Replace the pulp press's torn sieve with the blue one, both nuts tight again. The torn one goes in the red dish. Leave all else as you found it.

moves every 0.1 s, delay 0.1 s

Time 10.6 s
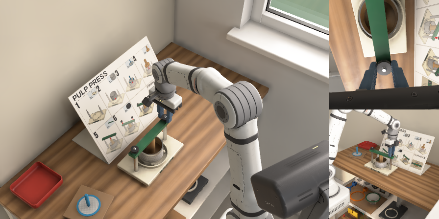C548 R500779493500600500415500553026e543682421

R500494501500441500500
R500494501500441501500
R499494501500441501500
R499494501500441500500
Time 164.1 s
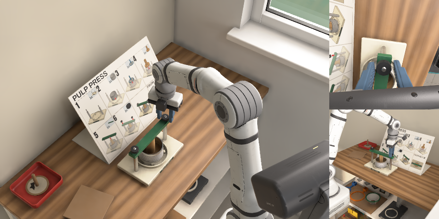C548 R500779493500600500596500471035e543682421

R500500500500454501483
R500499500500478501500
R501500500500495500500
R500500500
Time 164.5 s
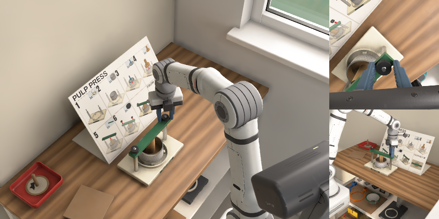C548 R500779494500600500597500524029e543682421

hold
hold
R501500500500514500500
R501500500500537500500
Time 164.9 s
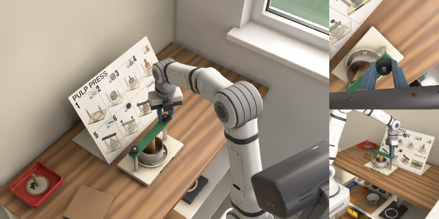C548 R500779494500600500598500521027e543682421

R501501500500553499500
R501501500500558499500
R501501500500559499500
R501501500500559499500
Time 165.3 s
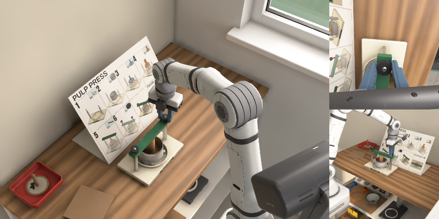C548 R500779494500600500584500446027e543682421

R500501500500559499500
R500501500500558499500
R500501500500558499500
R500501500500559499500
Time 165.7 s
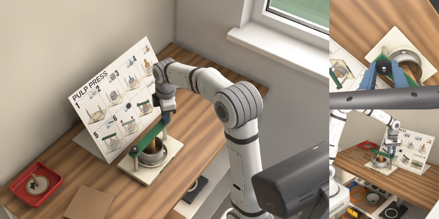C548 R500779493500600500512500401027e543682421

R500501500500559499500
R500501500500558499500
R500501500500558499500
R500501501500559499500
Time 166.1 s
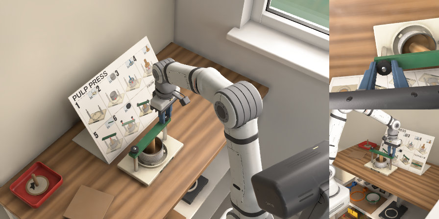C548 R500779493500600500439500421027e543682421

R500501501501559499500
R501501501501559499500
R501501501501559499500
R501501501501559499500
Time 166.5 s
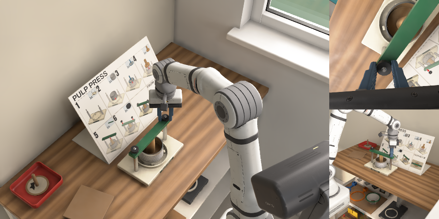C548 R500779493500600500400500498027e543682421

R501501501501558499500
R501501501500558499500
R501500501500559499500
R501500501500559499500
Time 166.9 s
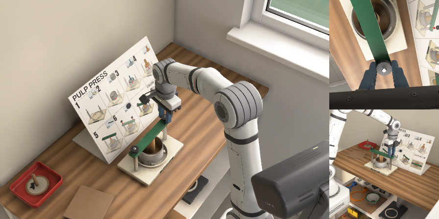C548 R500780493499600500444500583027e543682421

R501500500500558499500
R501500500500559499500
R501500500500560499500
R500500500500560499500
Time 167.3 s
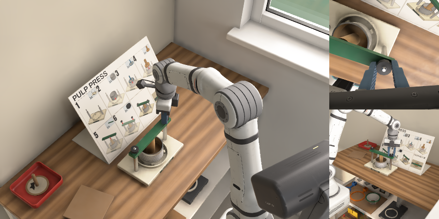C548 R500780493500600500528500596027e543682421

R500500500500546500500
R500500501500522500500
R500500501500507500500
R500500501
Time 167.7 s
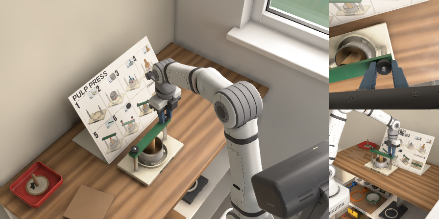C548 R500780493500600500572500570026e543682421

hold
R500500501501501500516
hold
hold
hold
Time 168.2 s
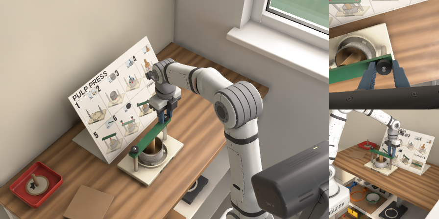C548 R500780494500600500572500569034e543682421

hold
hold
R500493500
R500481500
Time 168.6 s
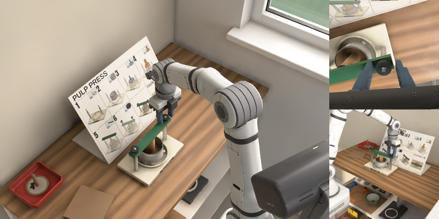C548 R500780494500600500573500569042e543682421

R501468497500498500500
R503460491500495500500
R505460482500490500538
R507464471499483500500
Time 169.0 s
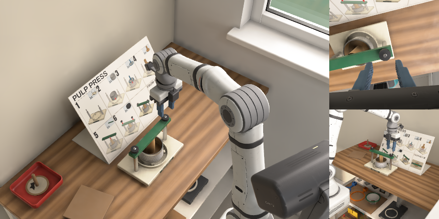C548 R501767492500600501570500571042e546680416

R509468463499479500500
R511471460500477500500
R510475463500479500500
R507481472499484500500
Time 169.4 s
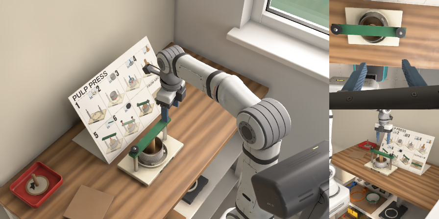C548 R505751475500600501543499590070e555676401

R504488483499490499500
R502496492499495499500
hold
R500500501
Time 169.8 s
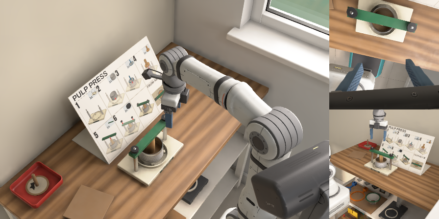C548 R506747468500600500530500595080e559675393

hold
hold
hold
hold
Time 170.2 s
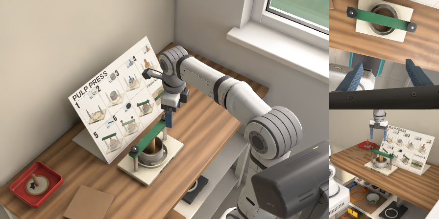C548 R506747469500600500531500595080e559675394

hold
hold
hold
hold
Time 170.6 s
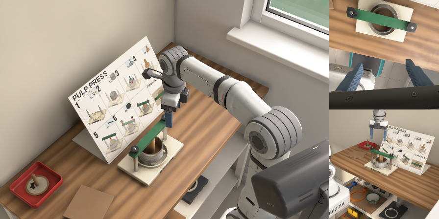C548 R506747469500600500531500595080e559675394

done
